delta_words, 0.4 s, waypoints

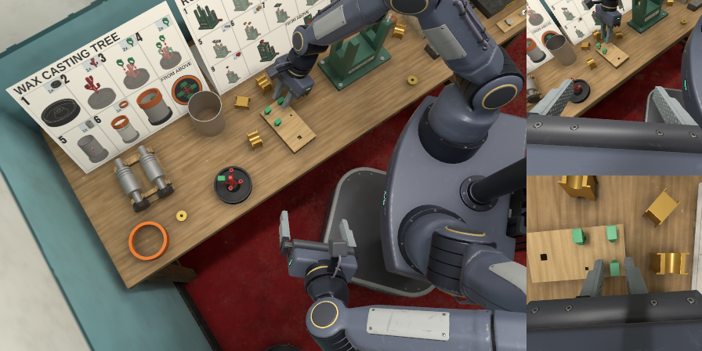R 33 1021 506, -29 93 -23, -62 0 78, 28. L 86 771 120, -4 60 80, 97 20 -11, 110. Base. Camera 1873, -2 96 27, 100 2 0

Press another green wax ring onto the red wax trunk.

R right 0 tipaway 0 close 28 L right 0 B500500500
